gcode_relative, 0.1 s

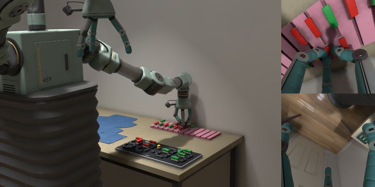R 382 -65 507, 0 0 -100, 0 100 0, 142, tips 0 -82 147, 71 41 147, -71 41 147. L 183 783 27, 0 -1 -100, -100 9 0, 5, tips 0 15 145, 5 -7 144, -5 -7 143. Base. Camera 1074 -831 590, -57 79 -21, 81 58 -3

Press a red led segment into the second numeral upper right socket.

T2 G91 G1 X0.1 Y-0.3 Z3.8 A0.0 B0.0 C0.0 S43.0
